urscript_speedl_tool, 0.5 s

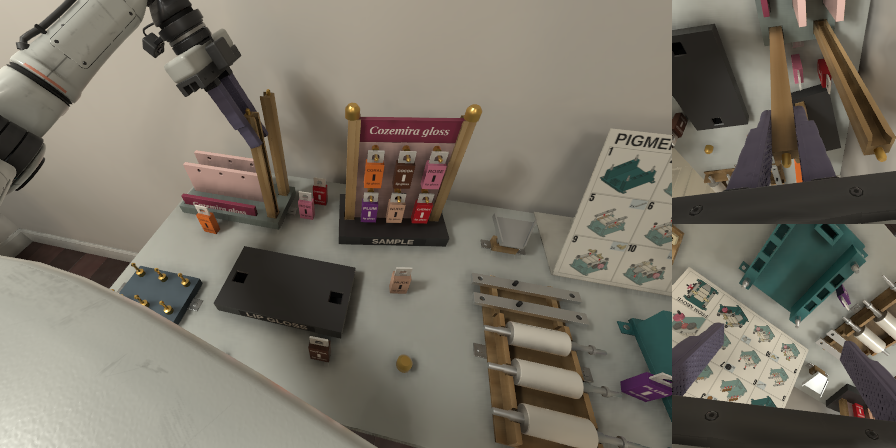R 630 228 85, -4 94 34, -95 7 -29, 128. L -151 316 497, 41 90 -10, 22 1 98, 22. Base. Head 28 49. Camera 557, 0 75 66, 100 0 0

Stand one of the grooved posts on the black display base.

speedl(in_tool([0.000, 0.000, 0.000, 0.00, 0.00, 0.00]), a=5) # right
rq_move(0) # right
speedl(in_tool([-0.039, -0.080, -0.088, 0.00, 0.00, 0.00]), a=5) # left
rq_move(254) # left
set_base([0.000, 0.000, 0.000])
set_head([0.00, 0.00])
